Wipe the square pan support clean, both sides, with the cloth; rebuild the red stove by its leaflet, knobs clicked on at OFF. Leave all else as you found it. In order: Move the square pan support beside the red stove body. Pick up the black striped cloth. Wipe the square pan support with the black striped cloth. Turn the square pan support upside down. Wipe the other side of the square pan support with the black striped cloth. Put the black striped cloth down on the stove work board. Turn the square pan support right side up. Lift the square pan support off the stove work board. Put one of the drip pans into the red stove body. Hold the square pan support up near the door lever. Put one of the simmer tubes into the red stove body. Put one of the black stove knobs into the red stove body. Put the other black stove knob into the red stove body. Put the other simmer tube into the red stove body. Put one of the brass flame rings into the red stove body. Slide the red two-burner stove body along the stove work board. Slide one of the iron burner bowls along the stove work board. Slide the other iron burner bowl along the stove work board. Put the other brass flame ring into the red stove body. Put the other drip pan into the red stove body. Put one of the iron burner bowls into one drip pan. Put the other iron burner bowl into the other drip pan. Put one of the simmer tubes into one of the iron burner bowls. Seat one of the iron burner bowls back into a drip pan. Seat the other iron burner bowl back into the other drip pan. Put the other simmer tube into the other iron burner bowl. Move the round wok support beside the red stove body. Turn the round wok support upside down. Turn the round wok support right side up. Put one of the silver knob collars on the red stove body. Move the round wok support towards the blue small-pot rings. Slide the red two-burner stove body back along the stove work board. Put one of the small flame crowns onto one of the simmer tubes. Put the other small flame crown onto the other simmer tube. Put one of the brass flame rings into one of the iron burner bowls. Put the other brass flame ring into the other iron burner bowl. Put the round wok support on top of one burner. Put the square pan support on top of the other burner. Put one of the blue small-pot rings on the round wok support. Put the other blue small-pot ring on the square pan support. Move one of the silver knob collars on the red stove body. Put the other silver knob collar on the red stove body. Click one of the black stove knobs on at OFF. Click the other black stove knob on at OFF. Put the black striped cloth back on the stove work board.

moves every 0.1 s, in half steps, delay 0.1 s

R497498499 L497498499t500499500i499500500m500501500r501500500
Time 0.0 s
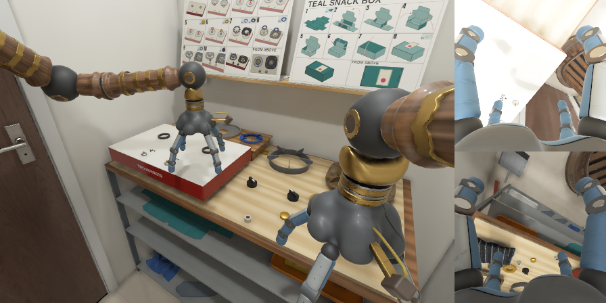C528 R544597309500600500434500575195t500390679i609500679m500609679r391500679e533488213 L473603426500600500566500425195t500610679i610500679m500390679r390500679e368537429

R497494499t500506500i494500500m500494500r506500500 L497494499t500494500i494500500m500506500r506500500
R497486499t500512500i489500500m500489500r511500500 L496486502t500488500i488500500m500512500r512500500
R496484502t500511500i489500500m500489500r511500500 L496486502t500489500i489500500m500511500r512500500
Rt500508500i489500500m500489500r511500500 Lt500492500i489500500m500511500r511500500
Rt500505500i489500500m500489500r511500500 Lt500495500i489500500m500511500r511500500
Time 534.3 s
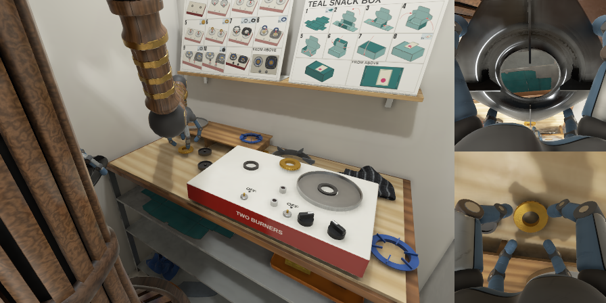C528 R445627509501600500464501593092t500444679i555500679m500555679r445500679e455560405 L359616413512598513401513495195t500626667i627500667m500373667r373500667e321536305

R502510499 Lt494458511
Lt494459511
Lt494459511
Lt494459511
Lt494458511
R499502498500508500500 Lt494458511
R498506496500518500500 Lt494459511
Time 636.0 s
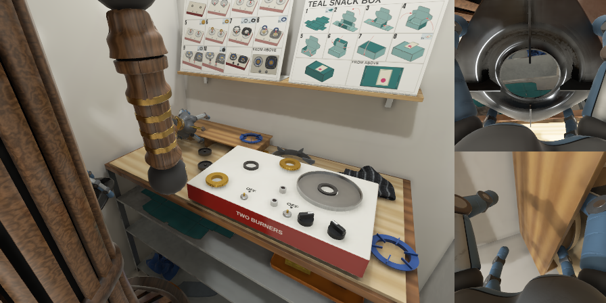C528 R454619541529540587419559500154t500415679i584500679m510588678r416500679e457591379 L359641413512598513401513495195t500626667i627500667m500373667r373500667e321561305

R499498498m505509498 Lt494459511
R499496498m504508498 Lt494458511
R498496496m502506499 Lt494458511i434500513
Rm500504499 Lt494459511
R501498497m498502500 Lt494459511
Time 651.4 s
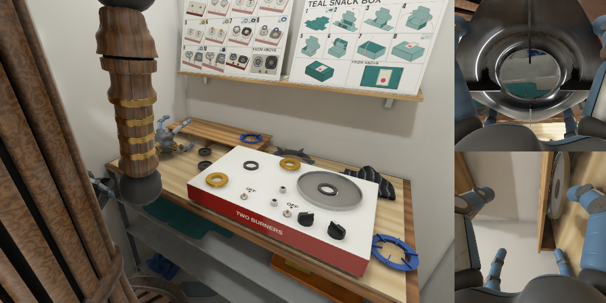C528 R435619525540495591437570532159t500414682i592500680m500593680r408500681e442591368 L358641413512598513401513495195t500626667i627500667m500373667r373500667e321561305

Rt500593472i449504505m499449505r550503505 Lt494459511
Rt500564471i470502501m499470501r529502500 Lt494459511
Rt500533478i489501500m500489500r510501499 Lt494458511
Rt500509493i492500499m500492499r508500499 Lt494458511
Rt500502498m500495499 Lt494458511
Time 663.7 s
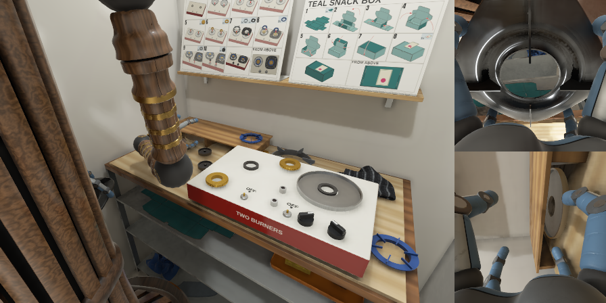C528 R444619531553513584436570530150t500415679i584500679m500585679r416500679e460590386 L359641413512598513401513495195t500626667i627500667m500373667r373500667e321561305

R523502522485500510500 Lt494458511
R520500521487500509500 Lt494458511
R516500519488500508500 Lt494458511
R511500517491498505500 Lt494458511
R509498513495498503500 Lt494458511i434500513
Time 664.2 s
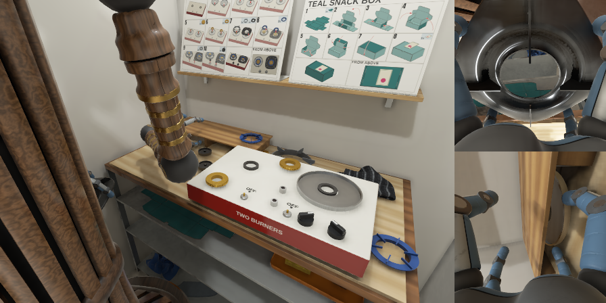C528 R449621538551527582430568521150t500415679i584500679m500585679r416500679e463589390 L359641413512598513401513495195t500626667i627500667m500373667r373500667e321561305

R508498512 Lt494459511
R508498512 Lt494458511
R506498512 Lt494458511r563499512
R506498512 Lt494458511
R506498512 Lt494458511
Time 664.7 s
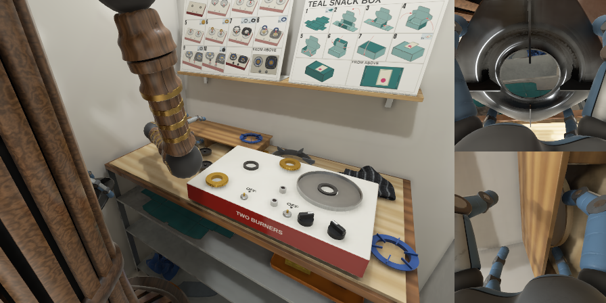C528 R451621541550529581429568520151t500415679i585500679m500585679r416500679e466588394 L359641413512598513401513495195t500626667i627500667m500373667r373500667e321561305

R506498512 Lt494458511i434499513
R505498511 Lt494458511
R506498508 Lt494458511
R505498506 Lt494459511r562499512
Lt494459511
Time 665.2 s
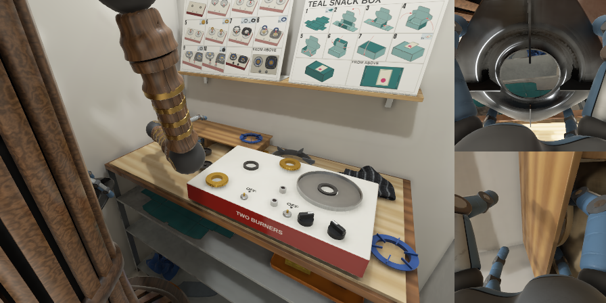C528 R452621545550529581429568520151t500415679i585500679m500585679r416500679e468586398 L359641413512598513401513495195t500626667i627500667m500373667r373500667e321561305

R501498502 Lt494458511r563499512
Lt494458511
Lt494458511
R501500497 Lt494459511
Lt494459511
Lt494458511r562500512
Lt494458511
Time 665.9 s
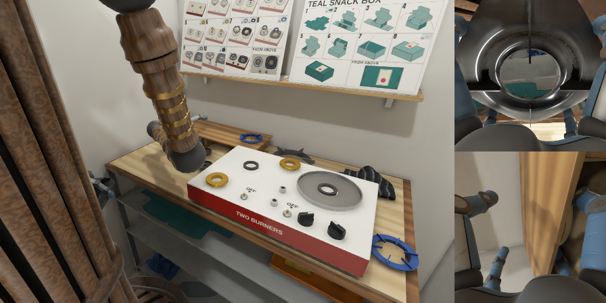C528 R453621545550529581429568520151t500415679i585500679m500585679r416500679e468586398 L359641413512598513401513495195t500626667i627500667m500373667r373500667e321561305

Lt494458511m500566512
R497498495 Lt494459511r563499512
R496498493 Lt494459511r562499512
R495498491 Lt494458511
R498498492 Lt494458511
R498496492501502502500 Lt494458511
R502492495504502503500 Lt494459511
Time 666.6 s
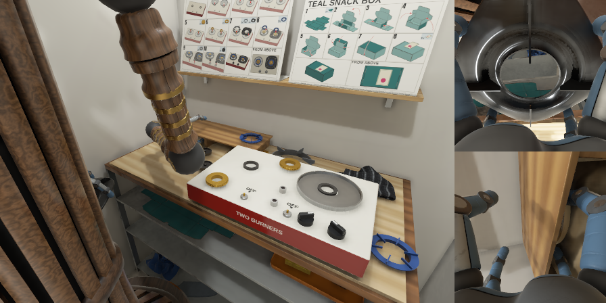C528 R452621544550529581429568520151t500415679i585500679m500585679r416500679e468586397 L359641413512598513401513495195t500626667i627500667m500373667r373500667e321561305

R507488492506504504500 Lt494459511
R511486490507504505500 Lt494458511
R513490491506504504500 Lt494458511
R519494493 Lt494458511
R518496495 Lt494459511
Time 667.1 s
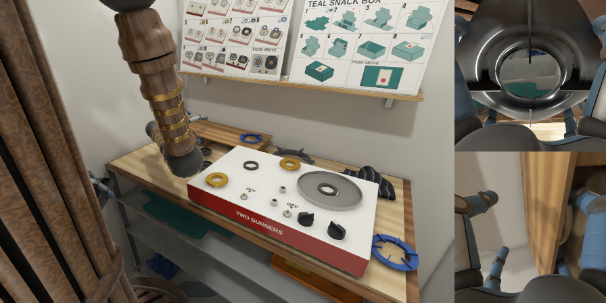C528 R454619542552527581428564525151t500415679i585500679m500585679r416500679e466587394 L359641413512598513401513495195t500626667i627500667m500373667r373500667e321561305

R512498496 Lt494459511
R509500500 Lt494458511
R508500507 Lt494458511
R507498510 Lt494458511
R506498508 Lt494459511
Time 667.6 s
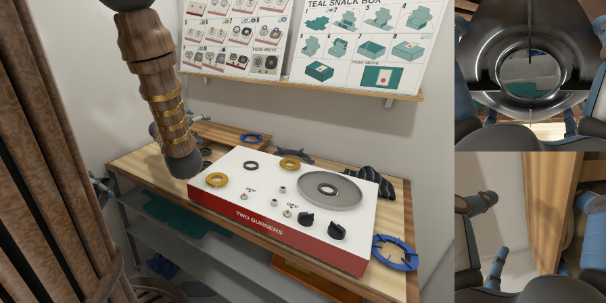C528 R457619543552526581428564526151t500415679i585500679m500585679r416500679e467588393 L359641413512598513401513495195t500626667i627500667m500373667r373500667e321561305

R505500504499500503500 Lt494459511
R504500503497500504500 Lt494458511
R504500503493500504500 Lt494458511
R505502504489500505500 Lt494458511
R505504504488498506500 Lt494459511
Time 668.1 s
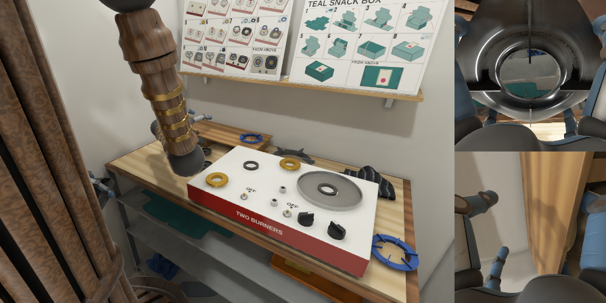C528 R458619544552530580427563524151t500415679i585500679m500585679r416500679e468587395 L359641413512598513401513495195t500626667i627500667m500373667r373500667e321561305

R504506503489500505500 Lt494459511
R503506501494500501500 Lt494458511
R501508502495500498500 Lt494458511
R503510501495500496500 Lt494458511
R503510501495500496500m504503500 Lt494459511
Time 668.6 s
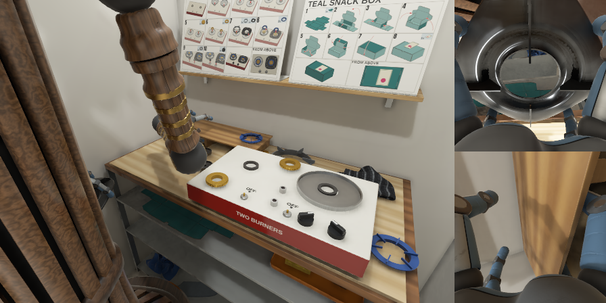C528 R459621545550538578424563519148t500415679i585500679m497582679r416500679e469586398 L359641413512598513401513495195t500626667i627500667m500373667r373500667e321561305

R503510501m506505500 Lt494459511
R504508500498502496500m506507500 Lt494458511
R504508500m507509500 Lt494458511
Rm508510500 Lt494458511
Rm509511500 Lt494458511
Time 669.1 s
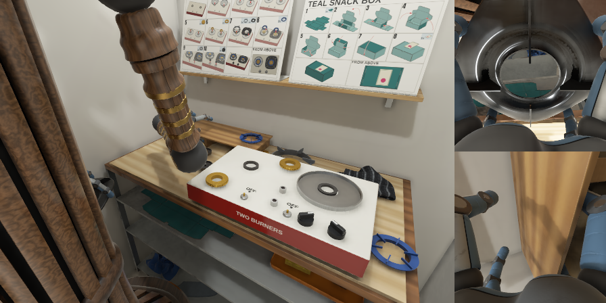C528 R459622546550539577424563517144t500415679i585500679m494579679r416500679e470586399 L358641413512598513401513495195t500626667i627500667m500373667r373500667e321561305

Rm510512500 Lt494459511
Rm511513500 Lt494459511
Rm511514499 Lt494458511
Rm512514499 Lt494458511
Rm513515498 Lt494458511
Rm514516498 Lt494458511
Rm514516498 Lt494459511
Rm515517497 Lt494459511
Rm516518497 Lt494458511
Lt494458511
R501512497496500493500m516519497 Lt494458511
Rm516519496 Lt494458511
Rm517519496 Lt494459511
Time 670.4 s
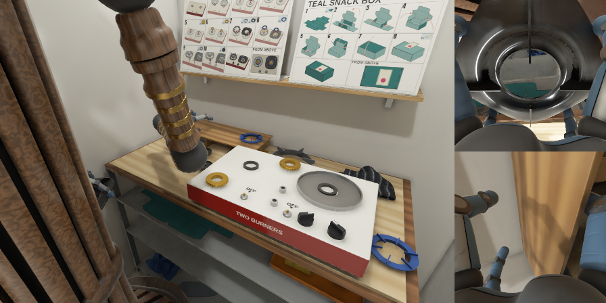C528 R459621546550539578424562518147t500415679i585500679m498582680r416500679e470586399 L359641413512598513401513495195t500626667i627500667m500373667r373500667e321561305

Rm517520496 Lt494459511
R501514497m517520495 Lt494458511
R499514498496498493500m517521495 Lt494458511
R497514499495496491500 Lt494458511
R496516500495494491500m517522495 Lt494458511
R493516499496494493500e506498504 Lt494459511
R493518499495494494500m517524495 Lt494459511
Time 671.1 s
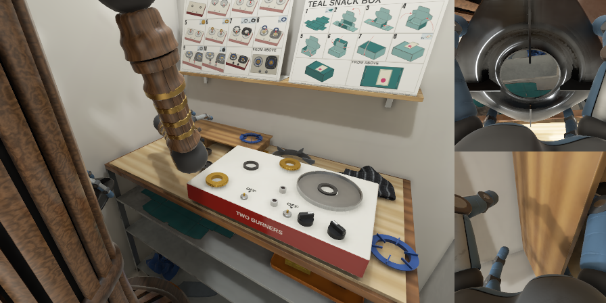C528 R459621547548538579424562516146t500415679i585500679m499581679r416500679e470586398 L359641413512598513401513495195t500626667i627500667m500373667r373500667e321561305

R493518499495494494500 Lt494458511
R492518497m517526494 Lt494458511
R492516497496496493500m517527494 Lt494458511
Rm517529493 Lt494459511
Lt494459511
